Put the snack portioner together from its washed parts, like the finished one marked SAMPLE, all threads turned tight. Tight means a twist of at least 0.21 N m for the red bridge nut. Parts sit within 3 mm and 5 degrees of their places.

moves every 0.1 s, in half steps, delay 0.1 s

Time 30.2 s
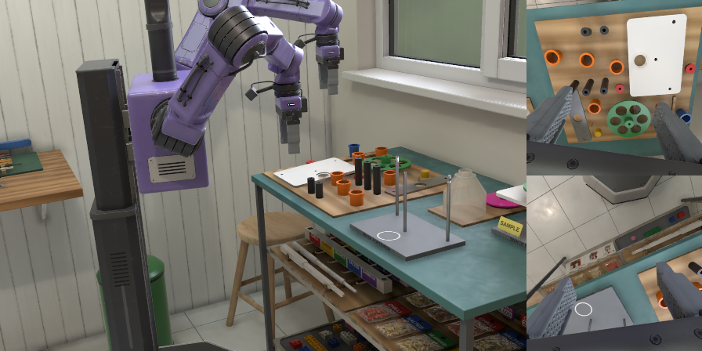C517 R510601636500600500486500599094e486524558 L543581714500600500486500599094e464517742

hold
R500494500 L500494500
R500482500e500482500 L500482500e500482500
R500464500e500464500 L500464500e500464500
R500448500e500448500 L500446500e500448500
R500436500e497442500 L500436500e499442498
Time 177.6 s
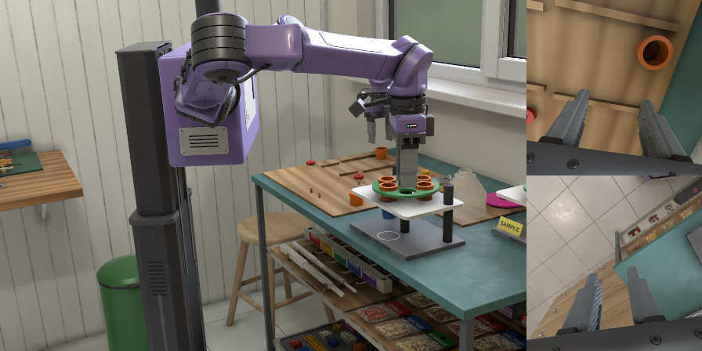C517 R559592529500600500504500600032e481523501 L590636767500600500591501541057e519544748

L513530577
L510520545
hold
hold
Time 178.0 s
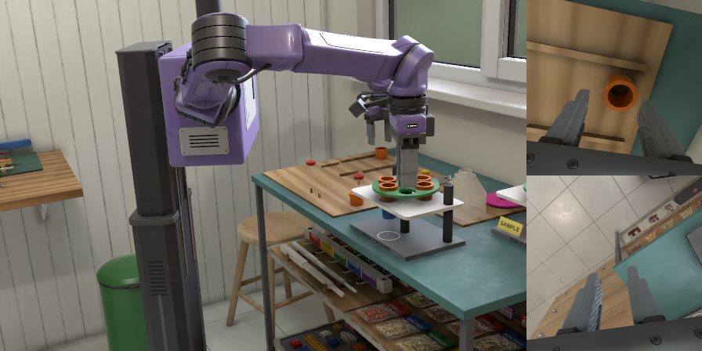C517 R560592529500600500504500600032e481523501 L592640780500600500591500540057e524550745

L503500500
hold
hold
hold
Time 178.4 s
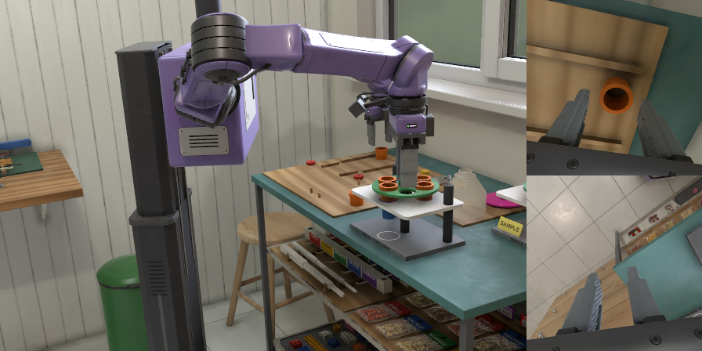C517 R559592529500600500504500600032e481523501 L592641780500600500591500540057e524551745

L504510499
L506522498
L506532498
L503534498
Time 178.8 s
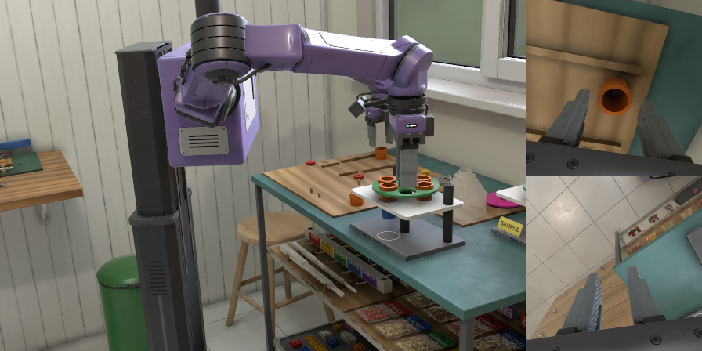C517 R559592529500600500504500600032e481523501 L593644780500600500591500540057e526553743

L500524500
L500512500500500500500
hold
L500500500500500500460
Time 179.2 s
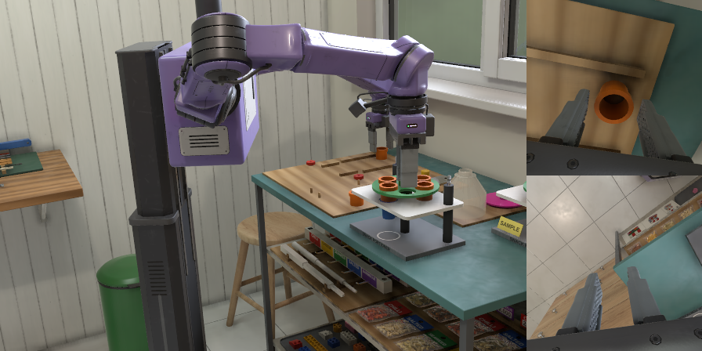C517 R559592529500600500504500600032e481523501 L593647780500600500591500540057e527555742

L500500500500500500460
L500500500500500500460
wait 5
L500474497
L499450488
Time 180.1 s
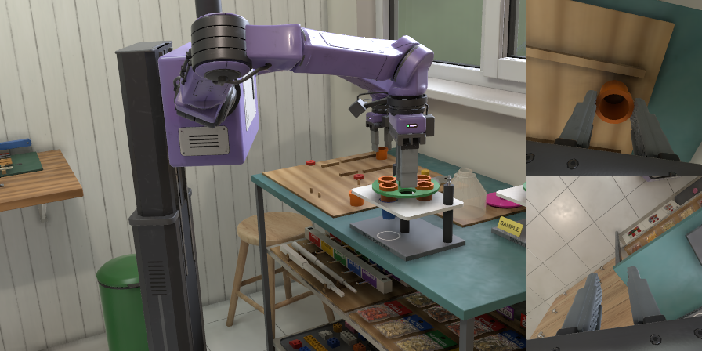C517 R560592529500600500504500600032e481523501 L593645780500600500591500540041e527555743

L496434456
L491436420e452430530
L489444389
L486452375
